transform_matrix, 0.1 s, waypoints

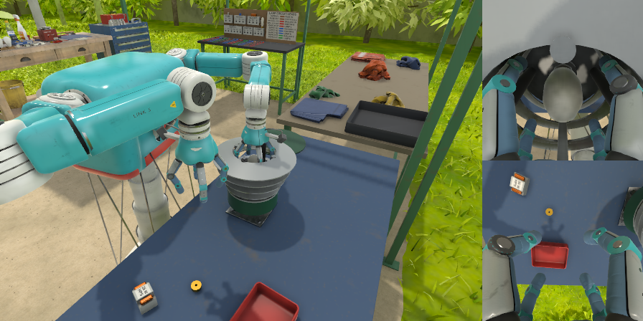R 400 -287 312, 1 -1 -100, 83 56 0, 69, tips 0 -41 123, 41 0 123, 0 41 123, -41 0 123. L 443 7 207, 0 0 -100, 54 -84 0, 112, tips 0 63 126, 61 0 126, 0 -62 126, -62 0 126. Base. Camera 629 -704 679, -26 80 -54, 95 31 1
right matrix: -0.562 0.827 0.007 0.400 0.827 0.562 -0.008 -0.287 -0.010 0.001 -1.000 0.312; gripper: 0.069; thumb: 0.000 -0.041 0.123; index: 0.041 0.000 0.123; middle: 0.000 0.041 0.123; ring: -0.041 0.000 0.123
left matrix: 0.840 0.543 -0.001 0.443 0.543 -0.840 0.003 0.007 0.001 -0.003 -1.000 0.207; gripper: 0.112; thumb: 0.000 0.063 0.126; index: 0.061 0.000 0.126; middle: 0.000 -0.062 0.126; ring: -0.062 0.000 0.126
base: 0.000 0.000 0.000

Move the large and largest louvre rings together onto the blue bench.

right matrix: -0.562 0.827 0.007 0.401 0.827 0.563 -0.008 -0.287 -0.010 0.001 -1.000 0.312; gripper: 0.070; ring: -0.042 0.000 0.123
left matrix: 0.839 0.544 -0.003 0.443 0.544 -0.839 0.005 0.007 0.000 -0.006 -1.000 0.221; gripper: 0.126; thumb: 0.000 0.083 0.117; index: 0.087 0.000 0.115; middle: 0.000 -0.087 0.115; ring: -0.088 0.000 0.115
